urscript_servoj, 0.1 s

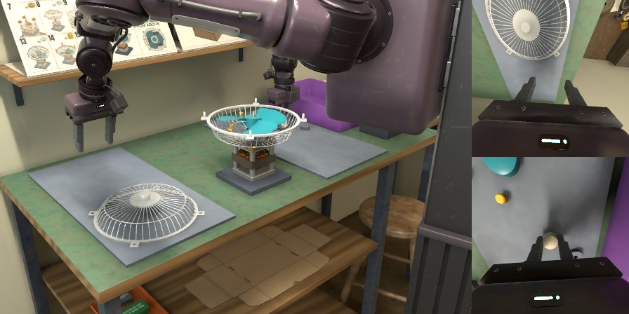R joints 86 46 -124 51 -58 20 -65, 552 -477 36, 0 0 -100, -24 -97 0, 29. L joints 110 44 -122 88 -58 6 -59, 609 257 197, 29 -7 -96, 23 97 0, 60. Torso joints 778. Base. Camera -218 866 589, 54 -74 -41, -81 -58 -1
servoj([1.5000, 0.8065, -2.1570, 0.8846, -1.0124, 0.3424, -1.1321]) # right
rq_move(188) # right
servoj([1.9145, 0.7751, -2.1221, 1.5326, -1.0081, 0.1012, -1.0286]) # left
rq_move(116) # left
set_torso([0.778])
set_base([0.000, 0.000, 0.0000])

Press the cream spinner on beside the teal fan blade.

servoj([1.5937, 0.8865, -2.1281, 1.0686, -1.0851, 0.2605, -1.0816]) # right
rq_move(255) # right
servoj([1.9154, 0.7769, -2.1220, 1.5350, -1.0083, 0.1003, -1.0283]) # left
set_base([0.000, 0.000, 0.0001])
